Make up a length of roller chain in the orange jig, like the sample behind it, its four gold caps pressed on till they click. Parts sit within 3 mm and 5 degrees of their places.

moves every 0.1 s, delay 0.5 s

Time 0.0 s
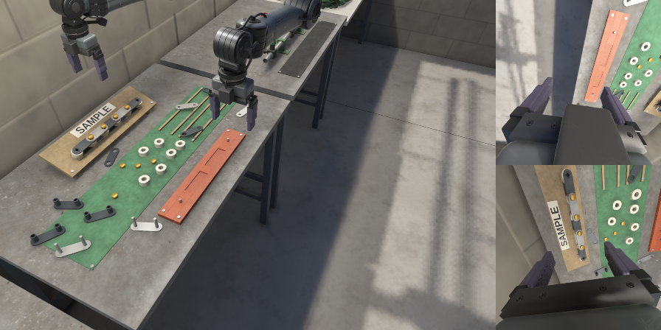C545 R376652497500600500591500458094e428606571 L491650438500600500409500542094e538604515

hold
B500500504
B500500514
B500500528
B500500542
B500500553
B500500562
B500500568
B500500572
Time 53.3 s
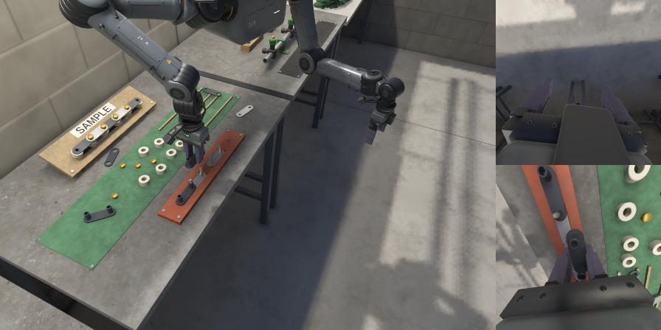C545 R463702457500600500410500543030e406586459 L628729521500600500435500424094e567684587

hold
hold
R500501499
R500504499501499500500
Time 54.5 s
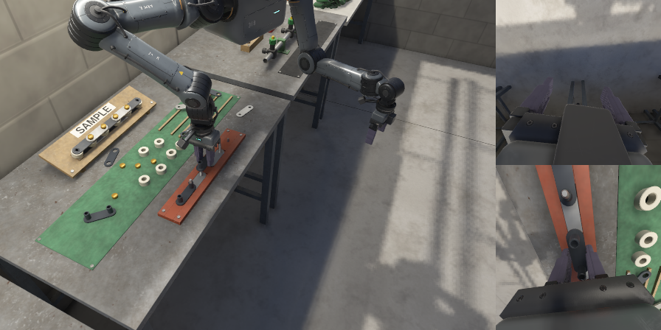C545 R466710459500600501409499542030e409594454 L628729521500600500435500424094e567684587

hold
R500501500500500500510
hold
hold
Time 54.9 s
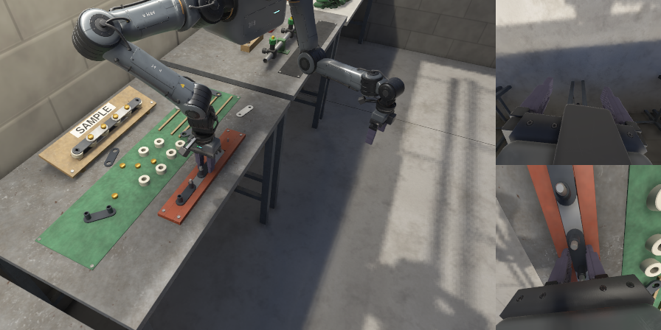C545 R466716459500600500409500542030e410598452 L628729521500600500435500424094e567684587

hold
hold
hold
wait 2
R500498500 L500499500
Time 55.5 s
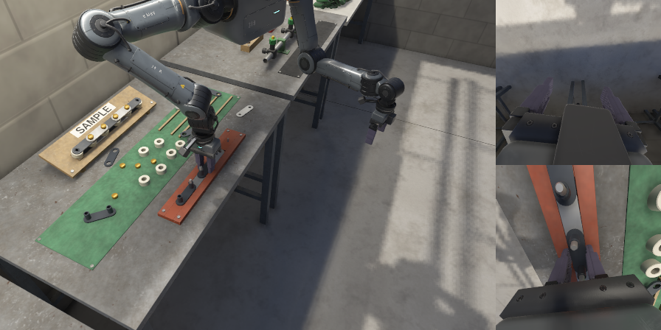C545 R466716459500600500409500542040e410598452 L628729521500600500435500424094e567684587

R500495500e499497501 L500495500e500495500
R500490500e499492501 L500490500e500489500
R500485499e500486500 L500485500e500484500
R500481500e500481500 L500482500e500481500
R500477500e500478500 L500477500e500479500
R500474500e499476501 L500473500e500479499
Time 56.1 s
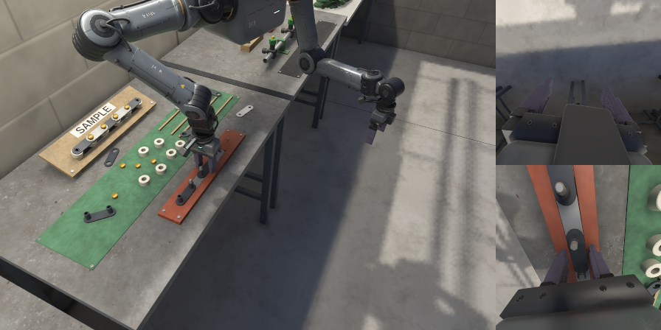C545 R466714459500600500409500542040e410597453 L628728521500600500435500424094e567683587

R500476500e500478501 L500476500e500480499
R500480500e500480500 L500480500e500480500
R500481501e500481499 L500481500e501480500
R500481500e501481499 L500481500e500480500
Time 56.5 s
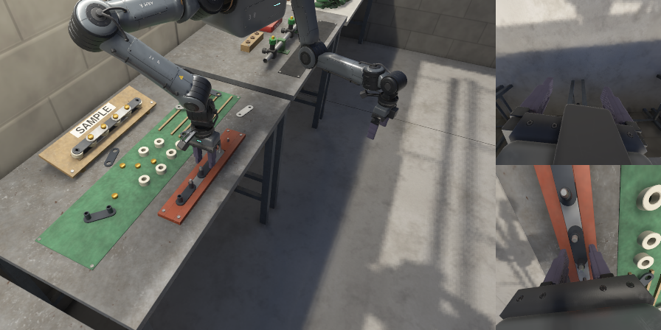C545 R466705459500600500409500542040e409589453 L628718521500600500435500424094e567675587

R500481500e500481500 L500481500e500480500
R500479500e500480500 L500480500e500480500
R500480500e500480500 L500480500e500480500
R500481500e500480500 L500480500e500480500
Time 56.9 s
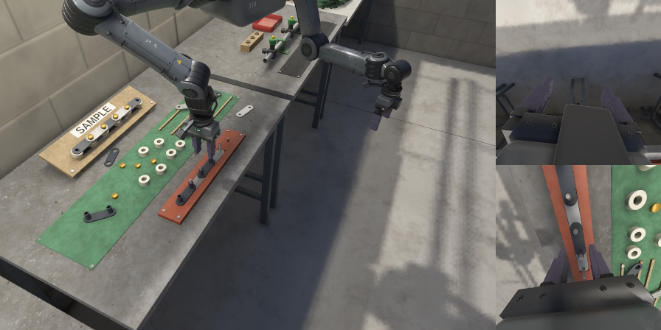C545 R466696459500600500409500542040e409579453 L628710521500600500435500424094e567666587

R500481500e501481499 L500481500e500480500
R500480500e500480500 L500481500e500480500
R500480500e500480500 L500480500e500480500
R500481500e500480500 L500480500e500480500
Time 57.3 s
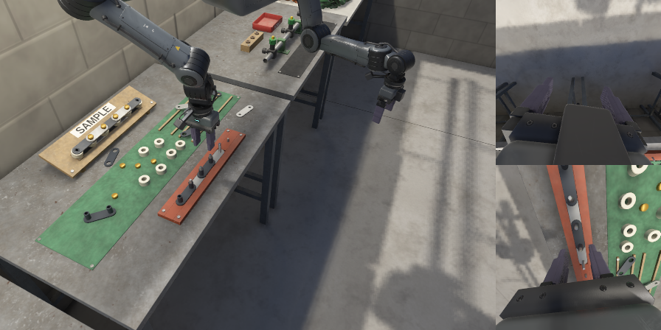C545 R466687459500600500409500542040e409570453 L628701521500600500435500424094e567657587

R500480500e500480500 L500480500e500480500
R500479500e500480500 L500480500e500480500
R500480500e500480500 L500480500e500480500
R500481500e500481500 L500480500e500480500
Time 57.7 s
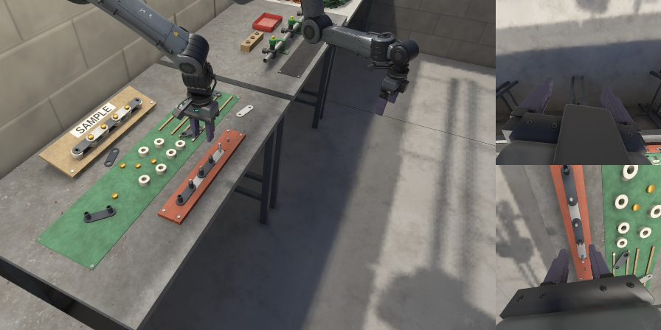C545 R466679459500600500409500542040e409561453 L628692521500600500435500424094e567648587

R500481500e500481500 L500480500e500480500
R500483500e501482499 L500483500e500480501
R500487500e502485498 L500488500e500481501
R500492500e501491499 L500493500e500488500
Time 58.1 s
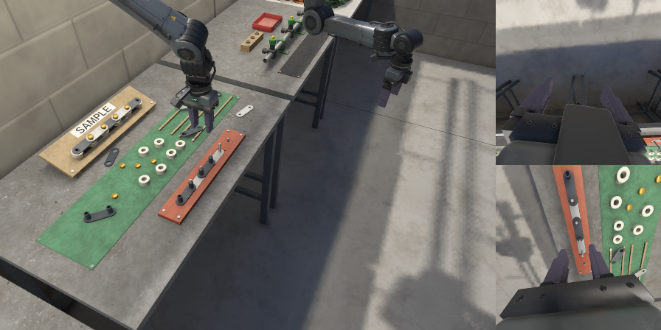C545 R466668459500600500409500542040e409552453 L628682521500600500435500424094e567639587

hold
hold
hold
L500499500
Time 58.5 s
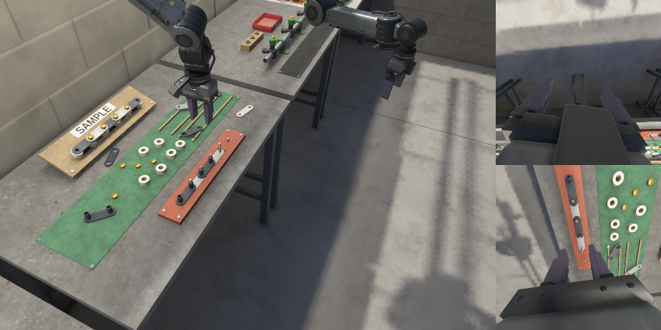C545 R466662459500600500409499542040e410544453 L628675521500600500435500424094e567630587

hold
R498501499
R491505495500501500500
R482510490500502500500
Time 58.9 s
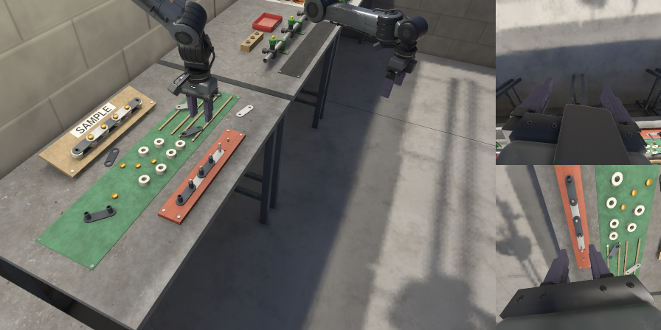C545 R466662459500600500409500542040e410544453 L628675521500600500435500424094e567629587

R472516483500506500500
R464521478500509500500
R460522477500511500500
R460522477500512500500
R460523476500512500500
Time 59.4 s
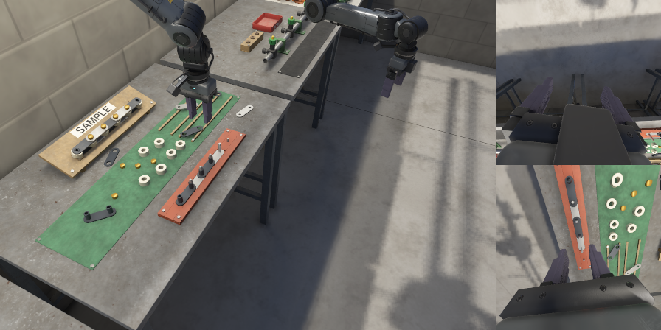C545 R464663457500600500410500543040e409542453 L628675521500600500435500424094e567629587

R460523476500512500500
R460523476499512500500
R460523476499512500500
R460523476500513500500
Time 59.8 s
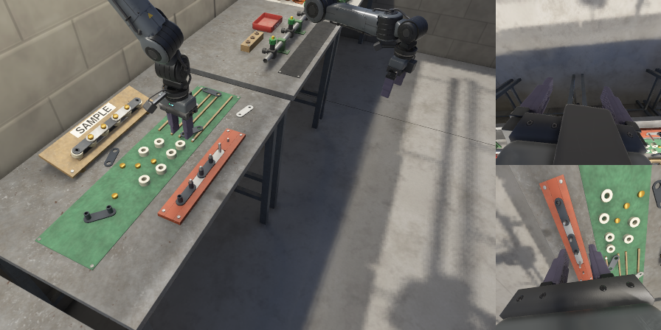C545 R446674446500600501418499557040e408540455 L628675521500600500435500424094e567629587

R460523477500513500500
R460523477500512500500
R460523476500512500500
R460523476499512501500
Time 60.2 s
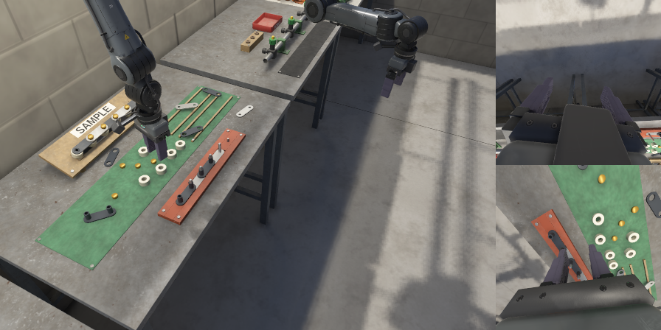C545 R428684434500600500430500571040e409544453 L628675521500600500435500424094e567629587

R461522476499512501500
R461522477500511500500
R465521479499508500500
R475519485499505501500
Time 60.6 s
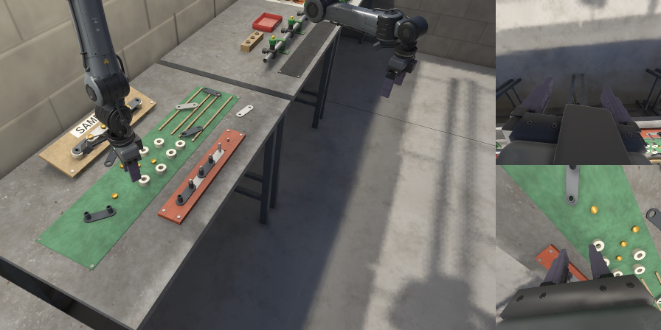C545 R413694425500600501443499582040e411555451 L628675521500600500435500424094e567629587

R485515491
R494510496
R498505499
hold
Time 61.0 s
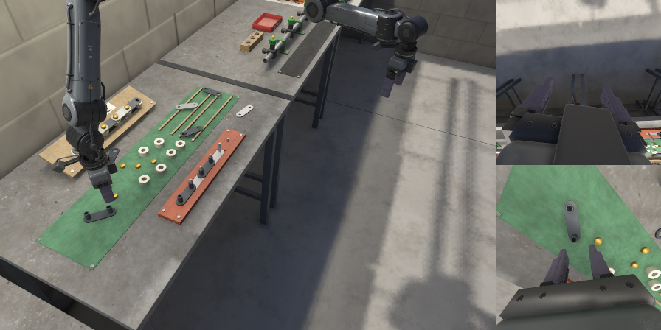C545 R396704414501600501458499591040e415571451 L628675520500600500435500424094e567629587

hold
R501503499
R501508498
R501514499
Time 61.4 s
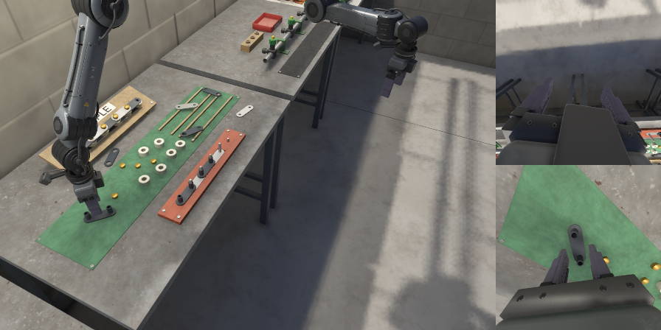C545 R390710411500600501461499592040e417579453 L628675521500600500435500424094e567629587

R500519500
R500517500
R500512500
R499505500
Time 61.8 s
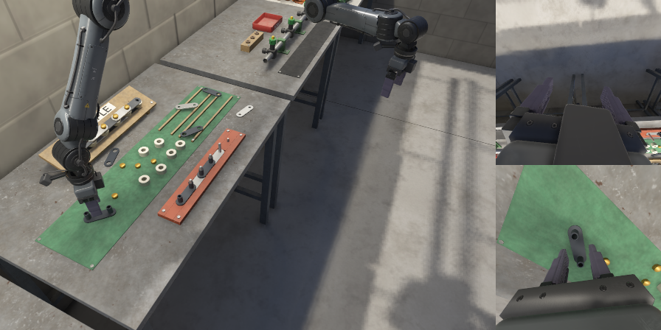C545 R390711410500600500461500592040e418582453 L628675521500600500435500424094e567629587

hold
R499500499
R500500499500500500460
hold
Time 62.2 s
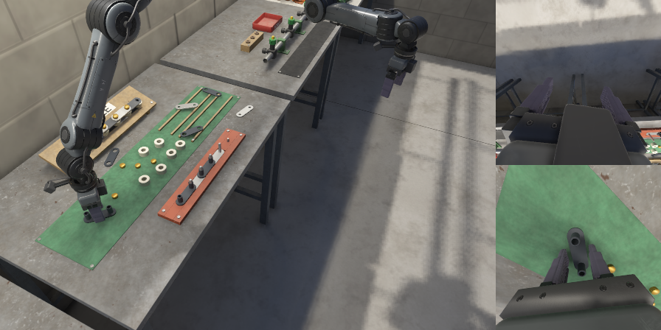C545 R391718410500600500461500592040e422592456 L628675521500600500435500424094e567629587

hold
hold
hold
R500500500
